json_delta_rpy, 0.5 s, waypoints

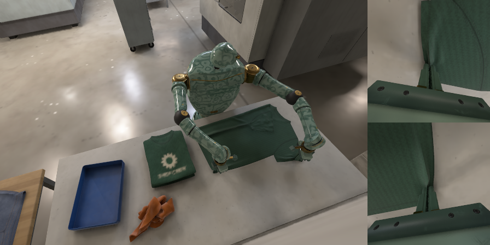R 635 -81 815, 0 1 -100, 97 24 1, 2. L 634 418 815, 1 0 -100, -96 29 -1, 4. Base. Camera 1036 -268 1853, -61 1 -79, 11 99 -7

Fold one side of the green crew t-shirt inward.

{"right": {"position": {"x": -3.3, "y": -0.3, "z": 15.2}, "rotation": {"roll": 0.0, "pitch": -0.6, "yaw": 0.2}, "grip": 0.00}, "left": {"position": {"x": -8.3, "y": -1.7, "z": 43.3}, "rotation": {"roll": -0.1, "pitch": -0.8, "yaw": 5.3}, "grip": 0.01}}
